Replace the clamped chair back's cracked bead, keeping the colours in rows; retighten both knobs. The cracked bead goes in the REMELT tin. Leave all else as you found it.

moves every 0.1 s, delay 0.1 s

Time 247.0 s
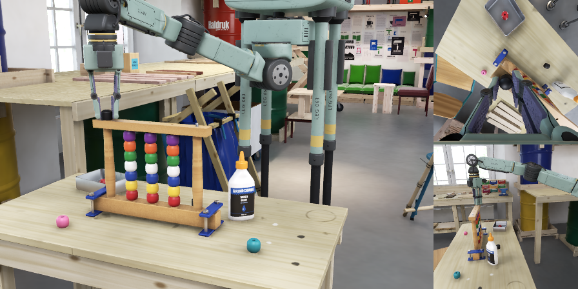C513 R437543515500600501599500514024e478501593

R500500499500531500500
R499500498500516500500
hold
hold
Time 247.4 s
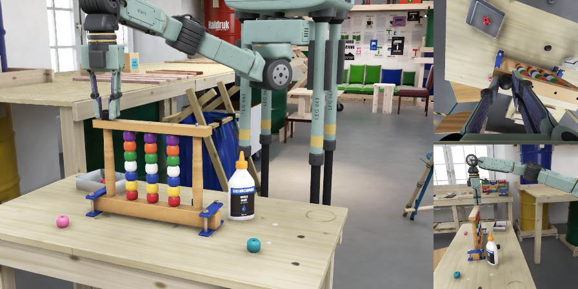C513 R437543515500600501599500487024e478501592

R499500499499501501517
hold
hold
R500500500500500500500
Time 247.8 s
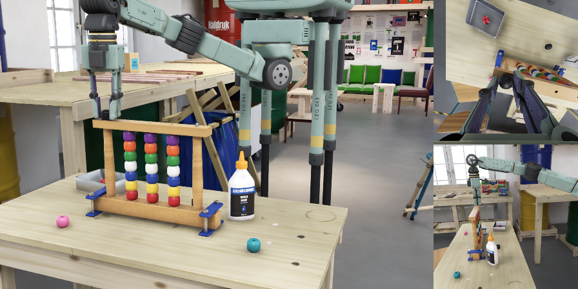C513 R437543515500600500599500486036e478501593

hold
hold
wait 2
R500488500
R502476501500498500500
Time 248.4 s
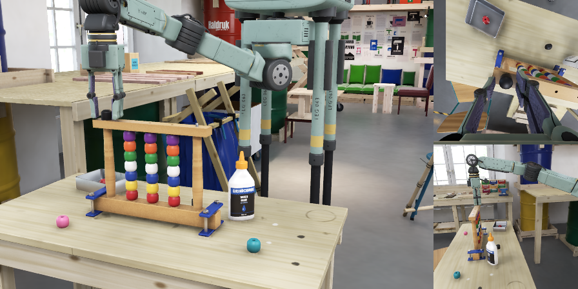C513 R437543515500600500599500486041e479500592

R510476507500486500500
R520485515500472500500
R528501523500461500500
R533515527500455499500
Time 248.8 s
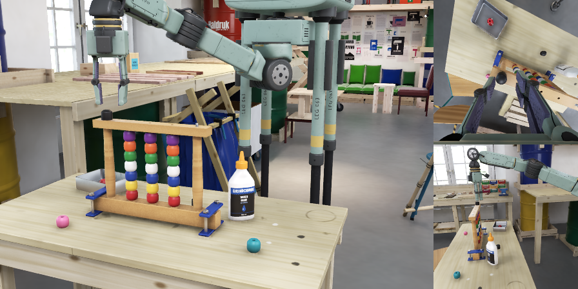C513 R442534519499600500599501512041e475494603

R536524529501451499500
R538526530501447499500
R540527529501445499500
R540529526500444499500
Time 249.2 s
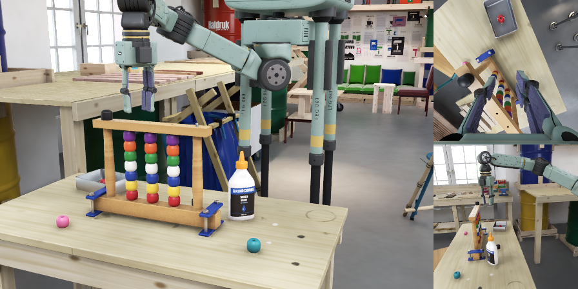C513 R457544530499600500566501575041e467494621

R538530517501446498500
R536533508501445498500
R534535496501445499500
R532538487500446499500
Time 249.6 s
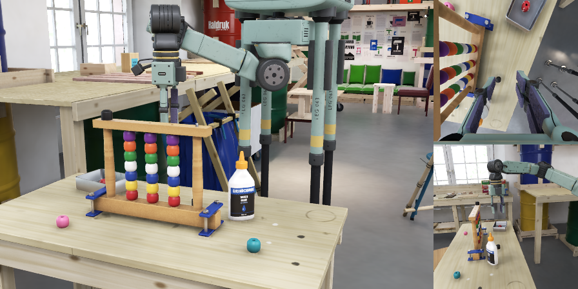C513 R473557536499600500493500600041e463502625

R531539480500446499500
R529540478500446499500
R523543481500446500500
R513547488500448500500
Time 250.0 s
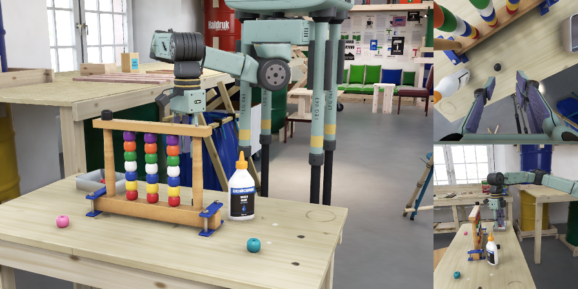C513 R485573528500600501425500566041e463514614

R506544494500456500500
R502533498499469499500
R500518500499483500500
R500508501500493500500
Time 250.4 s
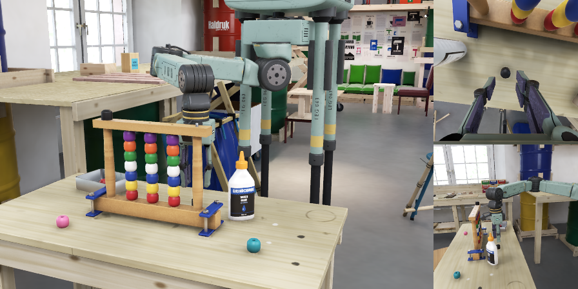C513 R488590525500600501401500515041e462523612

hold
hold
R500511500
R500522499
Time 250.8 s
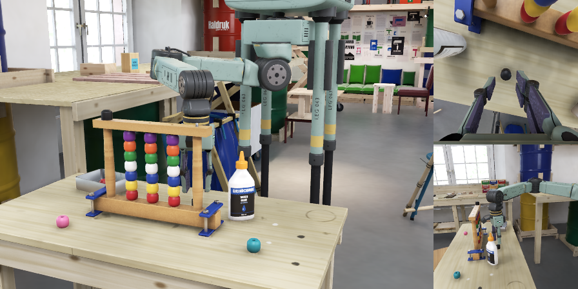C513 R488591525500600501401500513041e462524611

R500525499e499515500
R499518499e499512501
R500510500e499507502
hold
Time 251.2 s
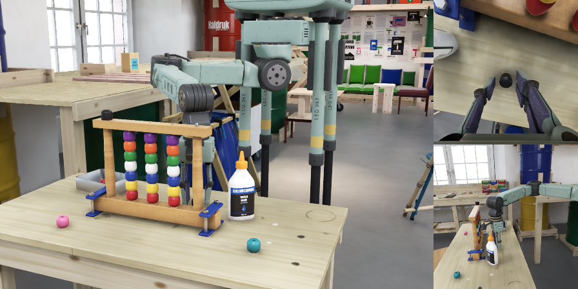C513 R488600525500600501401500513041e462529611

R500500500
R500500500500500500460
hold
R500500500
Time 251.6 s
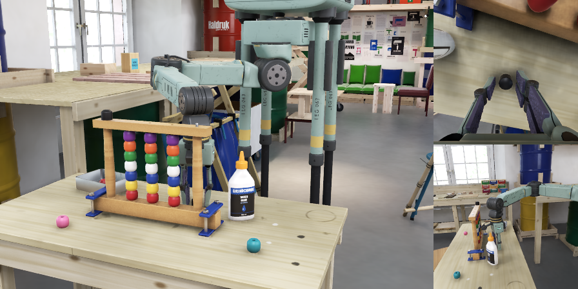C513 R488600525500600501401500513035e462529611

hold
hold
hold
hold
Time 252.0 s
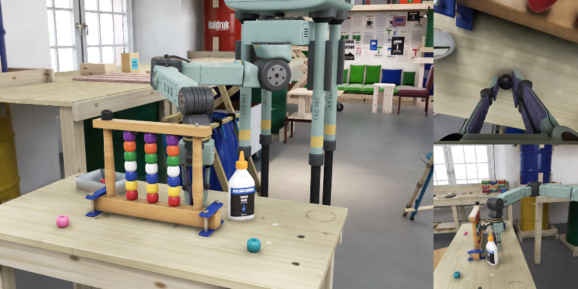C513 R488600525500600501401500513024e462529611

hold
hold
hold
R500486500500497500500
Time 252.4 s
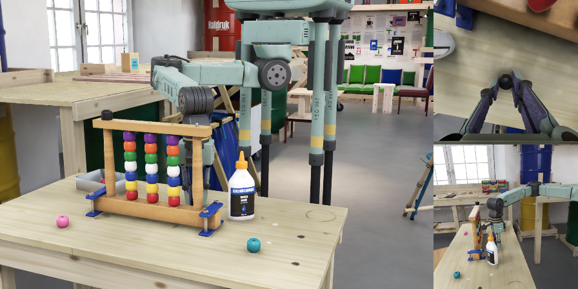C513 R488600525500600501401500513024e462529611

R500472500500490500500
R500456500500473500500
R500449500500457500500
R500446500500447500500
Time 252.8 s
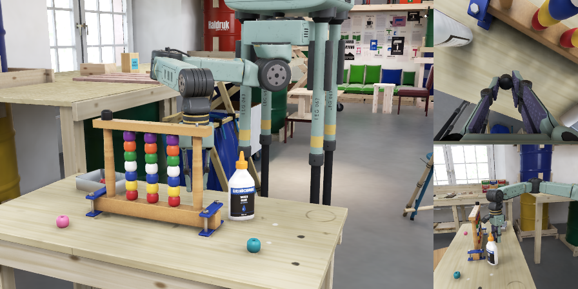C513 R488584525500600500402500478024e462521612

R500444500500443499500
R500445499501442500500
R500447499501443500500
R501448499501444500500
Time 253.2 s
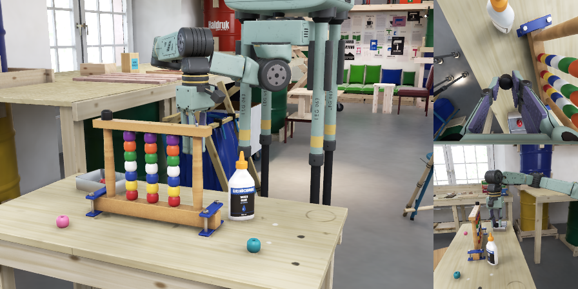C513 R488561525500600500450500413024e464513611

R500449498500443500500e509475494
R501455489500442500500e513477487
R501466478500443500500e516487475
R503479463501443500500e522497461
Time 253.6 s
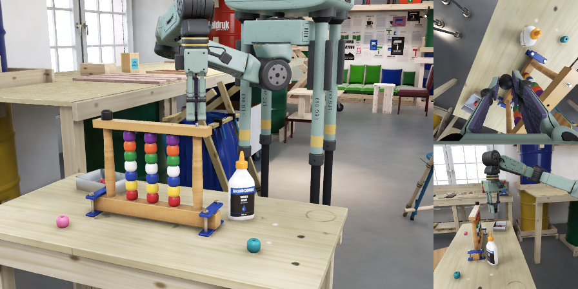C513 R488542521500600500530500405024e469505605

R503489452500443500500
R503494447500443500500
R503497449499446501500
R503501460499458501500
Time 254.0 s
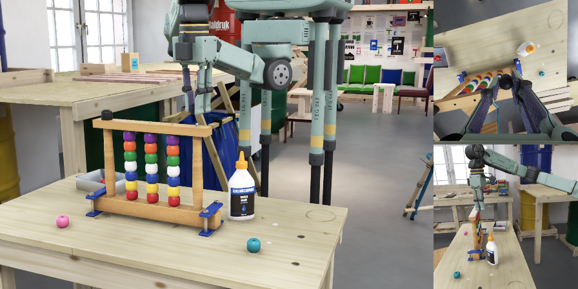C513 R489538500501600502590500456024e483505585

R502505472498471501500
R500505486498486501500
R499503495
hold
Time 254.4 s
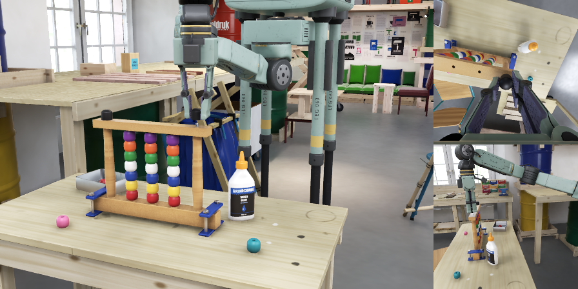C513 R489539493500600500598500481024e489506579

R500501500500500500500
hold
hold
R500501500500496500500
R499503500500493500500
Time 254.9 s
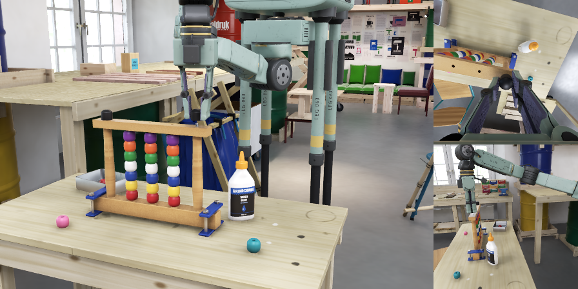C513 R489540493500600500599500483024e489506579

R499506500500494500500
R500507500500497500500
R500505500
hold
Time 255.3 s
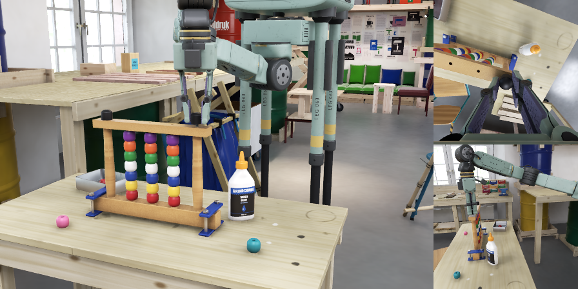C513 R489542493500600501599500489024e488507579

hold
R499501499500524500500
R499501499500549500500
R499501499500563501500
